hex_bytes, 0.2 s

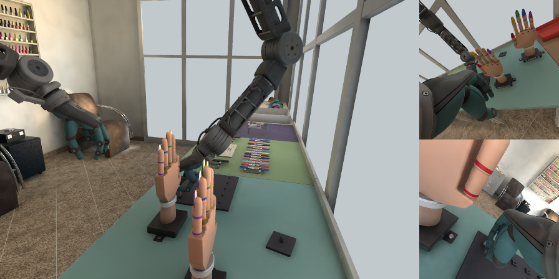R -90 397 734, -6 100 2, -96 -6 27, 0, tips 18 38 105, 19 52 107, 6 44 72, -10 40 64. L -307 221 598, 2 100 1, -98 2 -21, 24, tips 15 -27 124, 24 -67 125, 6 -67 125, -10 -40 66. Camera 425, 1 28 96, 100 -2 0

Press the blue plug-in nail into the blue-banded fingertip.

7F683F6EC800800800FED80080C7FC8008008008018007DD8008057EA800800800800800800BE8800800800800800800800800800800800800
